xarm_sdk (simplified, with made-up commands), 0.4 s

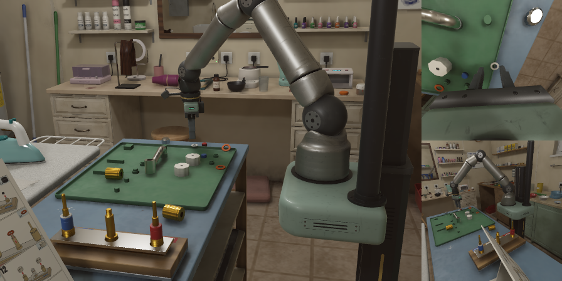R 489 -260 63, 0 0 -100, 33 -95 0, 36. Base. Camera 48 1176 538, 24 -92 -32, -97 -24 -3
arm.set_servo_cartesian([489.0, -259.7, 62.6, -179.8, 0.0, 19.0])
arm.set_gripper_position(274)
base.move(0.0, 0.0, 0.0)

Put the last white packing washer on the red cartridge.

arm.set_servo_cartesian([488.0, -268.6, 61.4, -180.0, 0.0, 19.1])
base.move(0.0, 0.1, 0.0)
